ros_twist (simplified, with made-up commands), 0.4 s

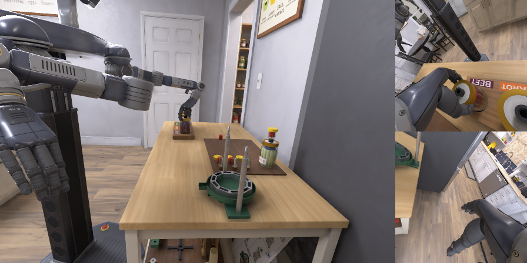R 320 -399 208, 0 0 -100, 96 -30 0, 96, tips 15 -12 123, 21 106 124, 4 106 125, -13 107 122, -28 104 102. L 333 546 134, 0 0 -100, 51 86 0, 63, tips 22 -8 124, 23 -86 125, 4 -86 124, -10 -42 56, -22 -42 51. Base. Camera 661 -645 406, -19 94 -28, 98 21 5

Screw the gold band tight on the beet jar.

right_twist: {linear: {x: 0.001, y: 0.003, z: 0.001}, angular: {x: 0.00, y: 0.00, z: 0.00}}
right_gripper: {position: 0.096}
right_thumb: {thumb_x: 0.000, thumb_y: 0.000, thumb_z: 0.000}
right_index: {index_x: 0.000, index_y: 0.000, index_z: 0.000}
right_middle: {middle_x: 0.000, middle_y: 0.000, middle_z: 0.000}
right_ring: {ring_x: 0.000, ring_y: 0.000, ring_z: 0.000}
right_little: {little_x: 0.000, little_y: 0.000, little_z: 0.000}
left_twist: {linear: {x: 0.000, y: -0.002, z: 0.029}, angular: {x: 0.00, y: 0.00, z: 0.00}}
left_gripper: {position: 0.068}
left_thumb: {thumb_x: 0.010, thumb_y: 0.088, thumb_z: 0.014}
left_index: {index_x: 0.002, index_y: -0.048, index_z: 0.003}
left_middle: {middle_x: -0.004, middle_y: -0.046, middle_z: 0.006}
left_ring: {ring_x: 0.000, ring_y: 0.000, ring_z: 0.000}
left_little: {little_x: 0.000, little_y: 0.000, little_z: 0.000}
cmd_vel: {linear: {x: 0.000, y: 0.000}, angular: {z: 0.000}}
